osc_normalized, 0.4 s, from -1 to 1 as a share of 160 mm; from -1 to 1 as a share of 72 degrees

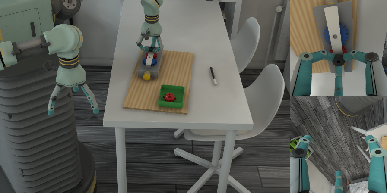R 484 26 218, 0 0 -100, 0 100 0, 142, tips 0 -82 147, 71 41 147, -71 41 147. L 150 565 82, 1 0 -100, -34 -94 -1, 23, tips 0 20 131, 17 -10 131, -17 -10 131. Camera 1494 -385 1030, -67 45 -59, 56 83 1

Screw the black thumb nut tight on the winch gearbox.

[0.000, 0.000, 0.000, 0.000, 0.000, 0.000, -1.00, 0.000, 0.000, 0.000, 0.000, 0.000, 0.000, 0.000, 0.000, 0.000, 0.000, -0.001, 0.005, 0.001, 0.003, -0.175, 0.65, 0.000, 0.049, 0.022, 0.076, -0.042, 0.042, -0.083, -0.032, 0.044]
